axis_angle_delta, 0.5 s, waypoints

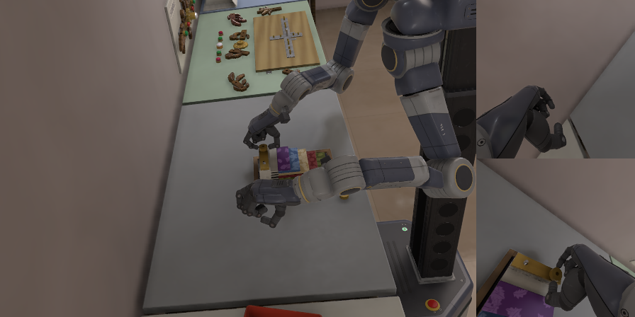R 441 4 62, -1 0 -100, 99 -15 -1, 18, tips 17 24 106, 17 69 108, 7 45 62, -10 43 56, -22 41 51. L 468 437 192, 54 10 -84, -82 29 -49, 18, tips 17 -24 107, 17 -70 108, 6 -44 74, -10 -40 66, -21 -39 60. Base. Camera 390 1211 944, 9 -80 -60, -99 -1 -14

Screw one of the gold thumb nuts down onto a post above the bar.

right position: 0.0 0.1 0.0; rotation: 0.00 -0.01 1.00 61.2; gripper: 1.7; thumb: 0.0 0.1 0.0; index: 0.0 0.0 0.0; middle: 0.0 -0.1 0.9; ring: 0.0 -0.3 0.8; little: 0.1 -0.2 0.6
left position: 0.0 0.0 0.0; gripper: 1.8; thumb: 0.0 0.0 0.0; index: 0.0 0.0 -0.1; middle: 0.0 0.0 -0.1; ring: 0.0 0.0 0.0; little: 0.0 0.0 0.0
base: 0.0 0.0 0.0
